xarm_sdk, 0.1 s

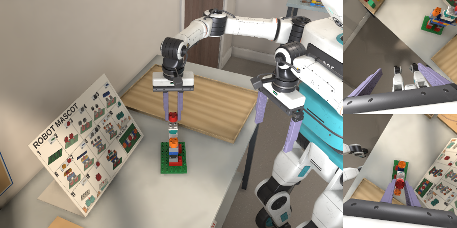R 564 -215 205, 0 0 -100, 92 -40 0, 30. L 368 60 277, 0 0 -100, 0 -100 0, 128. Base. Camera 977 673 1001, -32 -71 -63, -91 42 0
right.set_servo_cartesian([564.0, -215.4, 205.3, 179.9, -0.1, 66.4])
right.set_gripper_position(201)
left.set_servo_cartesian([368.2, 60.0, 276.8, 180.0, 0.0, 0.1])
left.set_gripper_position(850)
base.move(0.0, 0.0, 0.0)

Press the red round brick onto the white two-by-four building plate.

right.set_servo_cartesian([563.4, -216.2, 202.0, 179.8, -0.1, 66.4])
right.set_gripper_position(0)
left.set_servo_cartesian([368.2, 60.3, 276.7, 180.0, 0.0, 0.1])
